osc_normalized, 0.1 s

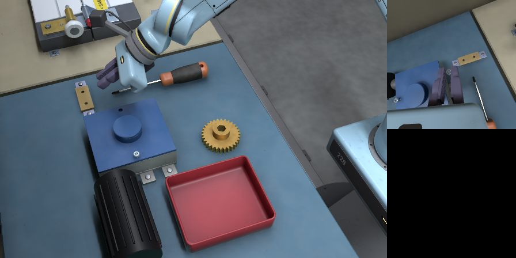R 651 -263 107, 78 -12 -62, -14 -99 1, 10. Camera 695 354 698, -22 -58 -78, -94 35 0

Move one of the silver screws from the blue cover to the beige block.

[0.051, -0.104, -0.008, 0.000, 0.001, 0.007, 0.82]
